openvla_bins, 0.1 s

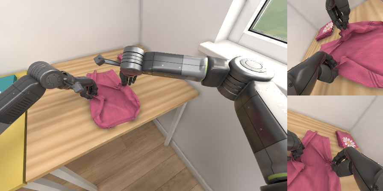R -92 -56 583, -21 65 73, -5 -75 66, 0, tips 17 45 122, 20 58 126, 4 55 124, -12 51 122, -27 53 109. L -249 6 595, -3 68 73, -45 64 -62, 1, tips 17 -45 119, 21 -59 123, 4 -63 123, -12 -64 121, -27 -66 109. Base. Camera 480, 3 -68 -73

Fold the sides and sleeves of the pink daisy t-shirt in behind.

128 128 128 128 128 128 0 128 128 128 128 128 128 128 128 128 128 128 128 128 128 128 127 129 128 128 128 128 0 128 127 128 128 130 128 128 129 128 128 129 128 128 129 128 128 128 128
